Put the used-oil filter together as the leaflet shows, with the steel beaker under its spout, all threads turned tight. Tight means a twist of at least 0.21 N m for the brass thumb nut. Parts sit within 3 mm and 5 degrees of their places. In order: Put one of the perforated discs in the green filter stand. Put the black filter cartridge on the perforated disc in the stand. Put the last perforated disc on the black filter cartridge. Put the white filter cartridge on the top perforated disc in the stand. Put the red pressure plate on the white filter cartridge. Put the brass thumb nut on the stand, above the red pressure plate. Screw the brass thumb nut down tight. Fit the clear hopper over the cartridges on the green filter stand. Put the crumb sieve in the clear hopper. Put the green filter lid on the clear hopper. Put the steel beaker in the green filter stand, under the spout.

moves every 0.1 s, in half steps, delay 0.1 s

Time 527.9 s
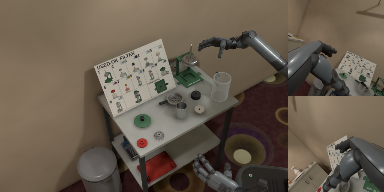C545 R573745572437512423423483561096t517487622i529606624m506607625r482607621e687769537 L552744403492531595593537496096t517513622i529394624m506393625r482393621e663734342

hold
Rm500498500
Rm500481499r501490501
Rm500456486r504458495
Ri500499500m500444464r505437468
Rm500457457r504447448
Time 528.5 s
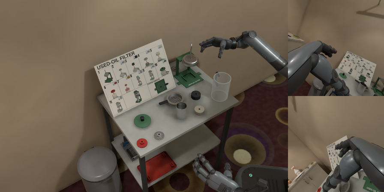C545 R573745572437512423423483561086t517487622i529606624m506575618r484580621e687769537 L552744403492531595593537496096t517513622i529394624m506393625r482393621e663734342

Rm500480468r501475453
hold
Rm500498493r500500492
Ri500499501m500500495r500500497
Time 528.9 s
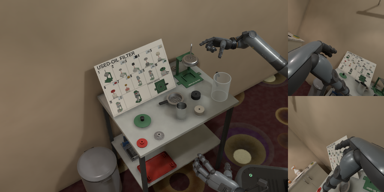C545 R573745572437512423423483561071t517487622i529605624m506544579r487540569e687769537 L552744403492531595593537496096t517513622i529394624m506393625r482393621e663734342

R498488504506496496500t500506502i499489502
R494468508512490492500t500511502i498483500
R487456516518486488500t500512502i499486499
R479456524523482486500t500511500i499490493
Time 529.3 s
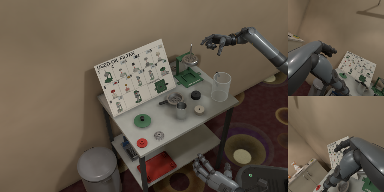C545 R573741573442519421419483556056t517495624i528591625m506544575r487540567e686767542 L552744403492531595593537496096t517513622i529394624m506393625r482393621e663734342

R474462530526482485500t500510494i499490486
R470470535526482485500t500509491i499489486
R470478535527482488500t500511485i499490491
R468484534528482490500t500511488i499492497
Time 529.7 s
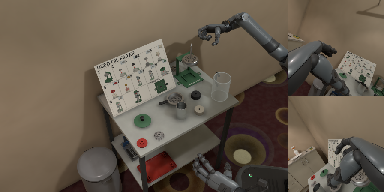C545 R567734580457540420410483540036t517508618i527577611m506544575r487540567e678759560 L552744403492531595593537496096t517513622i529394624m506393625r482393621e663735342

R466490533528482490500t500511492i500497499
R467496531528482490500t500503499i500498499
R467500531528482490500t500506498i499491497m500500498r500500498
R468504530530482491500t500501499i500498500m500499500r500499500
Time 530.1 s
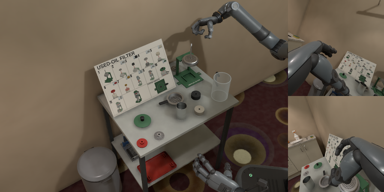C545 R560733587472560425404483522023t517518609i526572609m506544575r487540567e667748573 L552744403492531595593537496096t517513622i529394624m506393625r482393621e663734342

R468506528531482494500t501504498i500497499r500500499
R469506526530484496500t501512497i499492497m500500498r500500498
R471508527530484496500t500502501i500502501m500501500r500500501
R472512525530482496500
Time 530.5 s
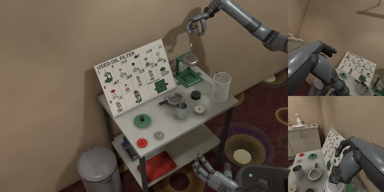C545 R554735594485577438401484505010t518526606i526564606m506544573r487540565e656737579 L552744403492531595593537496096t517513622i529394624m506393625r482393621e663734342

R470514524529482498500m500500502r500500502
R470514524530482500500t500497500
R471516522530482500500
R473518521530482500500
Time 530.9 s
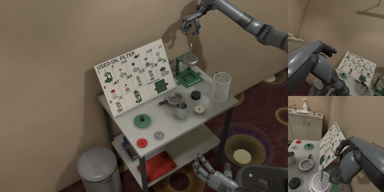C545 R547739600494589455402486486017t517523608i526570609m506544575r487540567e646729581 L552744403492531595593537496096t517513622i529394624m506393625r482393621e663734342

R473520521530482502500
R473522523531482505500
R473524521531482505500
R473524521531482505500
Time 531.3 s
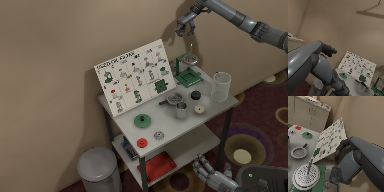C545 R541744605497597476405489469018t518523607i526570609m506544575r487540567e637724580 L552744403492531595593537496096t517513622i529394624m506393625r482393621e663734342

R473526521530482506500
R474530519529482508500
R474536519529482508500
R474538519528482510500
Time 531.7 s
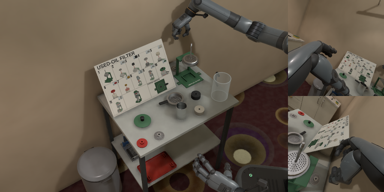C545 R535751610493600497411493454018t518523607i526570609m506544575r487540567e631722578 L552744403492531595593537496096t517513622i529394624m506393625r482393621e663734342

R478538515524484510500
R486538511520486509500
R492528508515490506500
hold
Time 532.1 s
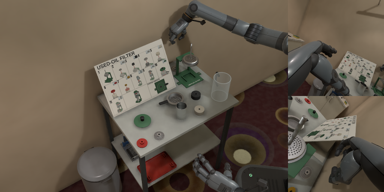C545 R531759614486598513418496443018t518523607i526570609m506544575r487540567e629723576 L552744403492531595593537496096t517513622i529394624m506393625r482393621e663734342

hold
hold
hold
R500502500
R500510500e502510501 L500510500e500510500
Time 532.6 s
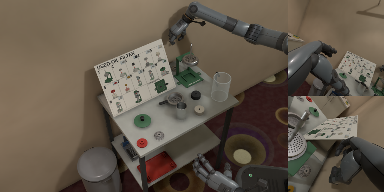C545 R531760614485598514419496442018t518523607i526570609m506544575r487540567e629724576 L552744403492531595593537496096t517513622i529394624m506393625r482393621e663734342

R500526500e502526501 L500526500e500528500
R500540500e500540500 L500542500e500540500
R500550500e500546500 L500550500e499546502
R500552500e501546498 L500552500e499546502
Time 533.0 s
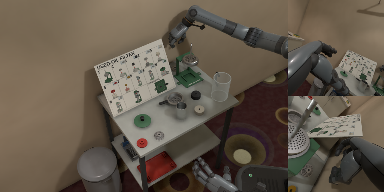C545 R531767614485598514419496442018t518523607i526570609m506544575r487540567e629729576 L552751403492531595593537496096t517513622i529394623m506393625r482393621e663740342

R500544500e500542500 L500544500e500542500
R500540500e500542500 L500540500e500542500
R500534500e500540500 L500536500e500540500
R501522498e501532503 L500524500e501530498
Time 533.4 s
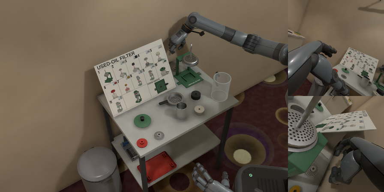C545 R531777614485598514419496442018t518523607i526570609m506544575r487540567e629739576 L552761403492531595593537496096t517513622i529394623m506393625r482393621e663750342

R500508500
hold
hold
hold
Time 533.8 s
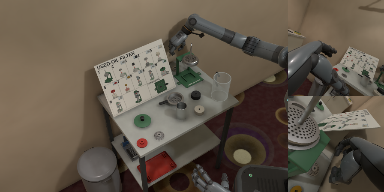C545 R531779614485598514419496442018t518523607i526570609m506544575r487540567e629743576 L552763403492531595593537496096t517513622i529394623m506393625r482393621e663754342

L500500500
R501508498
R502530496
R499552497
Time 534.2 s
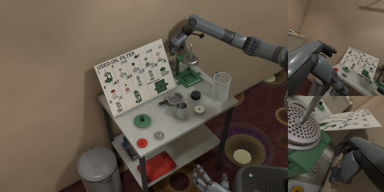C545 R531780614485598514419496442018t518523607i526570609m506544575r487540567e629743576 L552763403492531595593537496096t517513622i529394623m506393625r482393621e663754342

R497572497
R496578498
R497576501
R496566505
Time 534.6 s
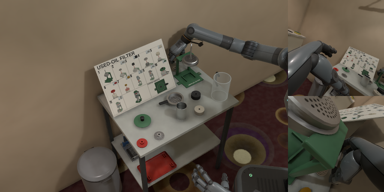C545 R530796613485598514419496442018t518523607i526570609m506544575r487540567e628747574 L552763403492531595593537496096t517513622i529394623m506393625r482393621e663754342

R494560504
R496550505
R497538503
R499526502
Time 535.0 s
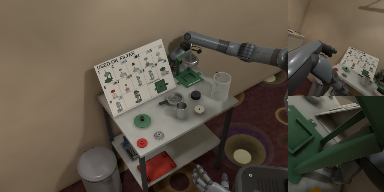C545 R529808614485598514419496442018t518523607i526570609m506544575r487540567e622748570 L552763403492531595593537496096t517513622i529394623m506393625r482393621e663754342

R499512502
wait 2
Rt500501500i500499500
Rt500505500i500495500
hold
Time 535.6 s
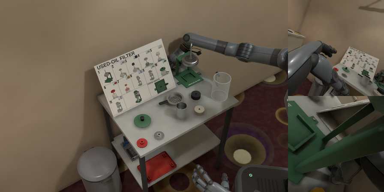C545 R529810614485598514419495442017t518523607i526570609m506544575r487540567e619746568 L552763403492531595593537496096t517513622i529394623m506393625r482393621e663754342

Ri500496500
Ri500496500 L500500500
Rt500501500i500496500
Rt500502500i500496500
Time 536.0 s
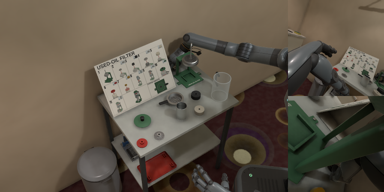C545 R529810614485598514419496442010t517527607i526564608m506544575r487540567e619746568 L552763403492531595593537496096t517513622i529394624m506393625r482393621e663754342

Rt500503501i500496501
Rt500499500i500500501
Rt500503499i500497499m500500498r500500499
Rt501507497i500494496m500500497r500500497
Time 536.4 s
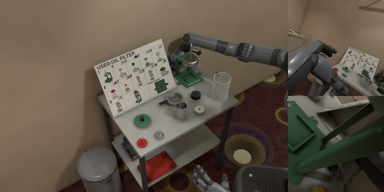C545 R529810614485598514419496442008t517528608i525561609m506544575r487540567e619746568 L552763403492531595593537496096t517513622i529394623m506393625r482393621e663754342

Rt501509497i499493496
Rm500500497r500500497
R500500500t501509497i499492496m500500497r500500497
R500498500m500500497r500500497
R500490500m500500497r500500497
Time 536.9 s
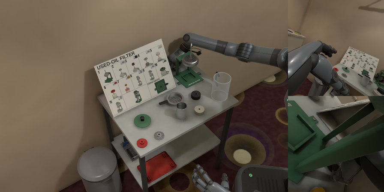C545 R529810614485598514419496442006t517529607i525561608m506544571r487540563e619746568 L552763403492531595593537496096t517513622i529394623m506393625r482393621e663754342

R500480500
R500474500t502508497i499491496m500500497r500500497
R500470500
R500474500m500500497r500501498
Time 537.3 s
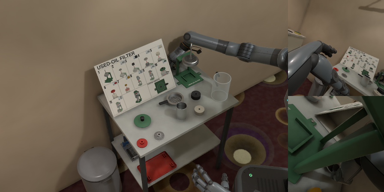C545 R529807615485598514419496442006t516530607i525561609m506544568r487540560e622747570 L552763403492531595593537496096t517513622i529394623m506393625r482393621e663754342

R500482500
R500490500
Ri499491495m500501498r500501499
R500498500
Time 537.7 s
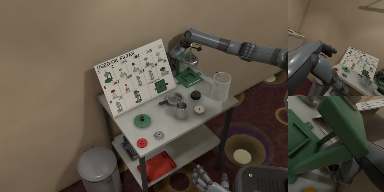C545 R529803615485598514419496442006t517530607i525561609m506544565r487541558e623747571 L552763403492531595593537496096t517513622i529394623m506393625r482393621e663754342

hold
R500498500
R501482498
R501458498
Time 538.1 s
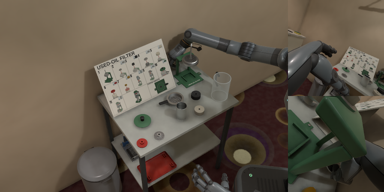C545 R529802615485598514419496442007t517530607i525561609m506545563r487542557e623747571 L552763403492531595593537496096t517513622i529394623m506393625r482393621e663754342

R505432498
R510412498
R514400497500498500500
R519398495500496500500
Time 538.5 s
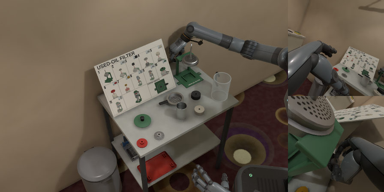C545 R530789614485598514419496442007t517530607i525561609m506545563r487542557e628746574 L552763403492531595593537496096t517513622i529394623m506393625r482393621e663754342

R527400492500490500500
R533402490498482499500e517464521
R539404484498478499500
R546408479500478500500
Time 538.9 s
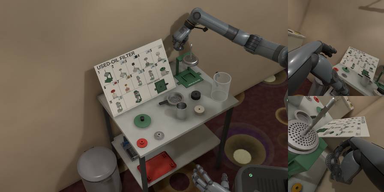C545 R536766613484598513423496436007t517530607i525561609m506545563r487542557e632740579 L552763403492531595593537496096t517513622i529394623m506393625r482393621e663754342

R554420471500476500500
R561430461498474499500
R566454448499474497500
R567480435499474497500
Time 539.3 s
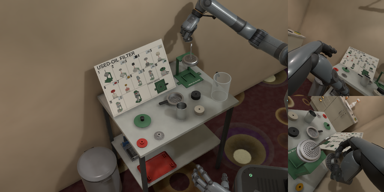C545 R547748607481598511436496423007t517530607i525561609m506545563r487542557e640736583 L552763403492531595593537496096t517513622i529394623m506393625r482393621e663754342

R562510429498474499500
R553538427498474499500
R542560429498474499500
R531574433498474499500
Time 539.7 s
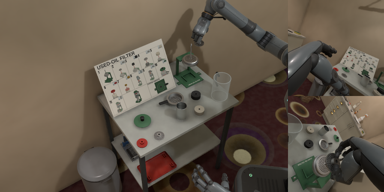C545 R561749592480598507452497413007t517530607i525561609m506545563r487542557e652743584 L552763403492531595593537496096t517513622i529394623m506393625r482393621e663754342

R524582439497476497500
R519588445499478497500
R513592451498482499500
R509594458498488499500e528536481
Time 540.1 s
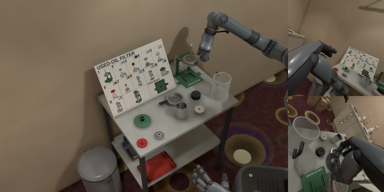C545 R567766578479598503468497405007t517530607i525561609m506545563r487542557e659754581 L552763403492531595593537496096t517513622i529394623m506393625r482393621e663754342

R506596466e528532481
R504600471500498500500
R502598479
R500594489
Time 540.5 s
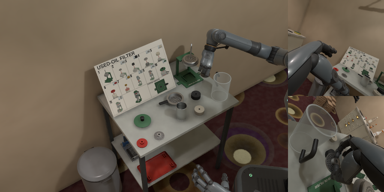C545 R569788570480598501474496404007t517530607i525561609m506545563r487542557e665762576 L552763403492531595593537496096t517513622i529394623m506393625r482393621e663754342

R502576496t503508497i499490494r500501499
R501554498
R502528501
R500510500
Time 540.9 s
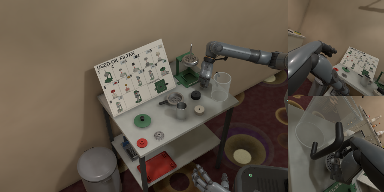C545 R569805568480598501474496404007t518530607i525561609m506545563r486543556e667767573 L552763403492531595593537496096t517513622i529394623m506393625r482393621e663754342

R500500500
hold
hold
hold
R500510500499500502500
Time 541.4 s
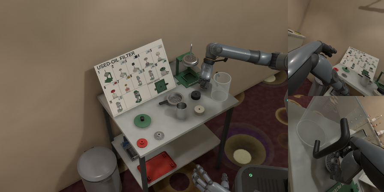C545 R569806568480598501473496404007t518529607i525561609m506545563r486543556e667767572 L552763403492531595593537496096t517513622i529394623m506393625r482393621e663754342

R500520500497500503500
R502520501
R499514502
hold
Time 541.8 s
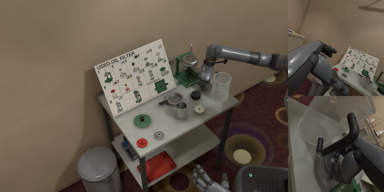C545 R569809568478598500474494404007t518529607i525561609m506545563r486543556e667768571 L552763403492531595593537496096t517513622i529394623m506393625r482393621e663754342

hold
hold
Rt501504499i500495498
Rt499500500i500499500
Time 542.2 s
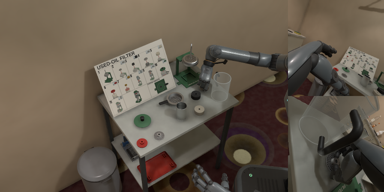C545 R569810568478598500474494404007t518529607i525561609m506545563r486543556e667768571 L552763403492531595593537496096t517513622i529394623m506393625r482393621e663754342

Rt500499500i500501500
Rt500498500i500502500
Rt500497500i500503500
Rt500497501i500503500
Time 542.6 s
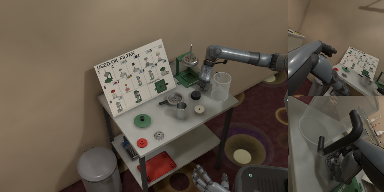C545 R569810568478598500474494404009t518528607i525562609m506545563r486543556e667768571 L552763403492531595593537496096t517513622i529394623m506393625r482393621e663754342

Rt500495500i501507500m500499504r500499504
Ri501507500m500500506r500499505
R502502501i500504500m500500506r500499505
Rt499500500m500500506r500499506
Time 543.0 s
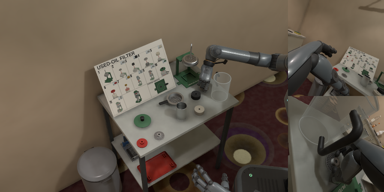C545 R569810568478598500474494404017t517523607i526569609m506544568r487542560e667768571 L552763403492531595593537496096t517513622i529394623m506393625r482393621e663754342

R503490499t500501500m500500505r500499505
R503472499m500499505r500499504
R505450498r500499502
R507434499
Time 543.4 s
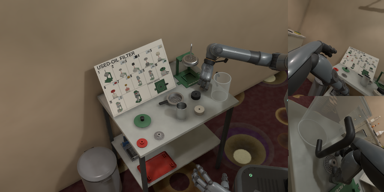C545 R569806568478598500473494404017t517523607i526569609m506544574r487540566e668768572 L552763403492531595593537496096t517513622i529394623m506393625r482393621e663754342

R508434497t500499500i500501500r500500501
R505442498
R491456492499504497500
R466470479499508493500
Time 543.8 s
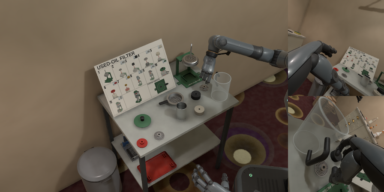C545 R571792568478598500473494404017t517523607i526570609m506543575r487540567e669764574 L552763403492531595593537496096t517513622i529394623m506393625r482393621e663754342

R442482464498514488500
R424490454497518486500
R415494444496520485500
R415496439496522485500
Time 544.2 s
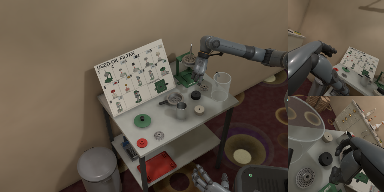C545 R557789559488599501462496408018t517523607i526570609m506543575r487540567e657762575 L552763403492531595593537496096t517513622i529394623m506393625r482393621e663754342

R417498436495524482500
R419498434495524482500
R420498433492524483500
R421498431492526483500
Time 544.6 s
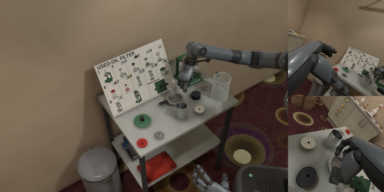C545 R540788544503600498446500416018t517523607i526570609m506543575r487540567e637761570 L552763403492531595593537496096t517513622i529394623m506393625r482393621e663754342

R424500430492526483500
R427500427489526484500
R428500425489526484500
R429500423489524484500
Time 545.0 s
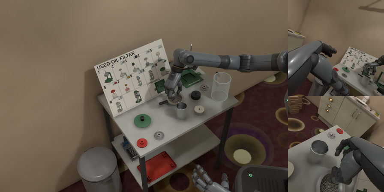C545 R524787528515598490431503428018t517523607i526570609m506543575r487540567e620758560 L552763403492531595593537496096t517513622i529394623m506393625r482393621e663754342

R431502422487524485500
R436504422486524487500
R439506419488524488500
R441510415488522488500
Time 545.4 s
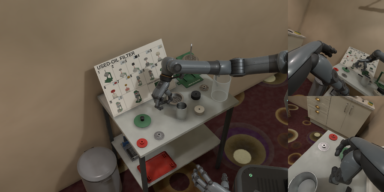C545 R509788511524594477420506441018t517523607i526570609m506543575r487540567e605753547 L552763403492531595593537496096t517513622i529394623m506393625r482393621e663754342

R448516414489518491500
R457524418490516493500
R472530433493512495500
R487534455
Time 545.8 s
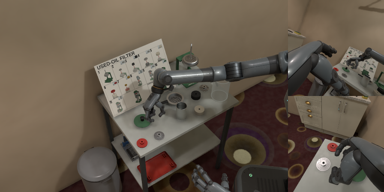C545 R499791492528590467413509451018t517523607i526570609m506543575r487540567e596746531 L552763403492531595593537496096t517513622i529394623m506393625r482393621e663754342

R498526475499502502500
R500512491
R500504500
hold
